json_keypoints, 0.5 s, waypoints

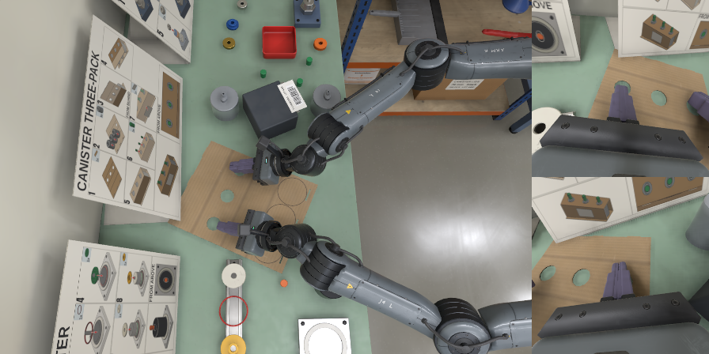R 810 -74 18, 85 -9 -52, -10 -99 0, 0. L 830 90 33, 80 -22 -56, -27 -96 0, 0. Base. Camera 746 269 954, -2 -32 -95, -100 -3 3
{"right": {"points": [708.3, -63.8, 81.1, 811.0, -64.3, 18.2, 808.9, -84.2, 18.2]}, "left": {"points": [734.5, 116.4, 100.0, 827.6, 80.1, 32.9, 833.0, 99.4, 32.9]}, "base": [0.0, 0.0, 0.000]}

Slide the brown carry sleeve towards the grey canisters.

{"right": {"points": [710.2, -63.4, 82.1, 813.1, -61.5, 19.2, 810.5, -86.4, 19.2]}, "left": {"points": [735.6, 116.6, 100.7, 828.9, 80.3, 33.6, 834.2, 99.6, 33.6]}}
